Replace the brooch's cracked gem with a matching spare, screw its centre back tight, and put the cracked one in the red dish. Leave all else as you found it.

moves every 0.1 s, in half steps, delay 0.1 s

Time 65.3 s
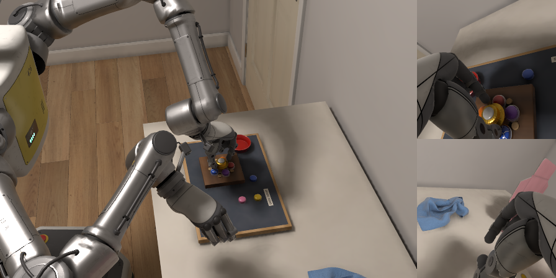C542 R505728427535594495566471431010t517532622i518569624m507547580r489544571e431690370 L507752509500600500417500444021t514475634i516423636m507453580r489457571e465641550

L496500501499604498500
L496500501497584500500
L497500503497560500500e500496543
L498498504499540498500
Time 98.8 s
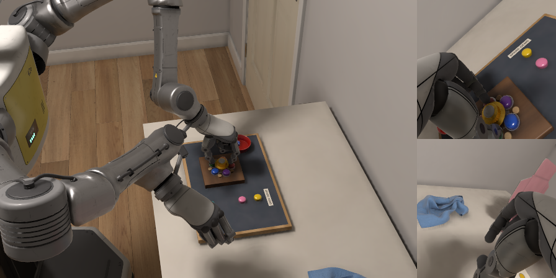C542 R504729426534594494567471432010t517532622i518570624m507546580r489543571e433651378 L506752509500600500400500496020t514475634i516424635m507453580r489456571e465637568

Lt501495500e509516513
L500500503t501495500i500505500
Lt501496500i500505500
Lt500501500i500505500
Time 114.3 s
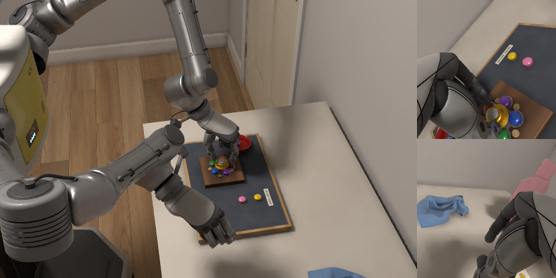C542 R504729426534594494568471432010t517532622i518570624m507546580r489543571e433651378 L507749510501600500403501524018t515473634i516425636m507452568r489454561e463634570

L474432562497518481500t499507500m500500506r500502507
L470426576498522476500m500500507r500501506
L467424581499524474500r500500504
L467426581499524474500m499501504
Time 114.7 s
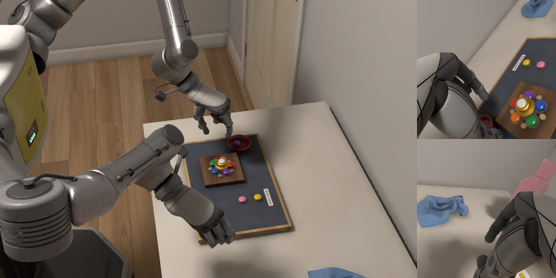C542 R504729426534594494568471432010t517532622i518570624m507546580r489543571e433651378 L502732524518598496410518539030t513481634i516417636m507453578r489457570e452624593

L469428577500524476500e425498633
L474442565501518480500m500500501e434518623
L484460548501512486500e450518586
L491478526501508492500
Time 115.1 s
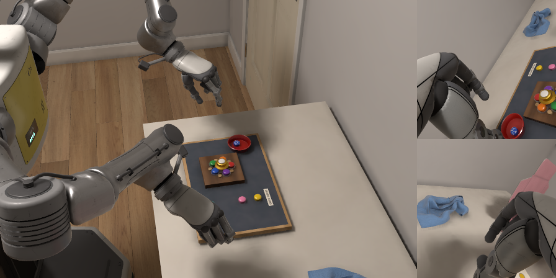C542 R504729427534594494568471432010t517532622i518570624m507546580r489543571e433651378 L498721537531595493419530550030t513482634i516417636m507453580r489457571e440624614

hold
L497498500
hold
hold
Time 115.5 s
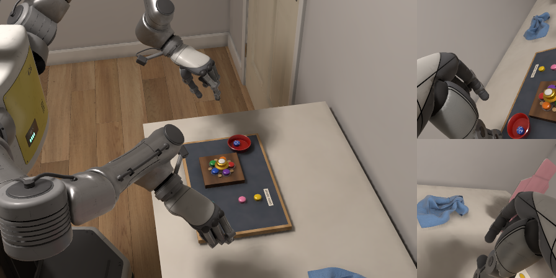C542 R504729426534594494567471432010t517532622i518570624m507546580r489543571e433651378 L497719539533594492421532552030t513482634i516417636m507453580r489457571e436625620

hold
hold
hold
hold
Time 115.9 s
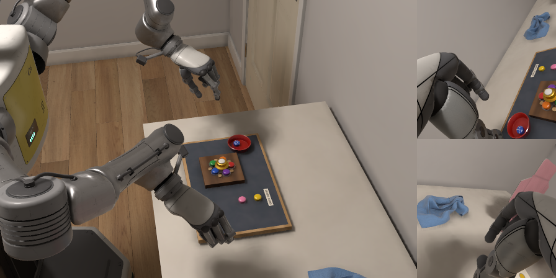C542 R504729426534594494567471432010t517532622i518570624m507546580r489543571e433651378 L497719539533594492421532552030t513482634i516417636m507453580r489457571e436625620

hold
hold
hold
hold
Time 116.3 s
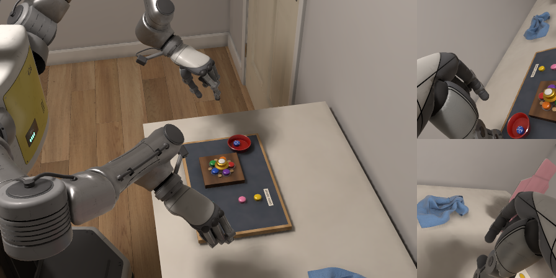C542 R504729426534594494567471432010t517532622i518570624m507546580r489543571e433651378 L497719539533594492421532552030t513482634i516417636m507453580r489457571e436625620

hold
hold
hold
hold
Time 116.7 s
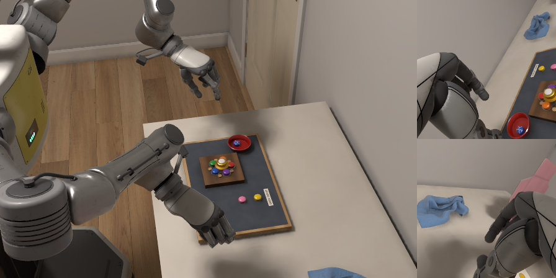C542 R504729426534594494567471432010t517532622i518570624m507546580r489543571e433651378 L497719539533594492421532552030t513482634i516417636m507453580r489457571e436625620

done
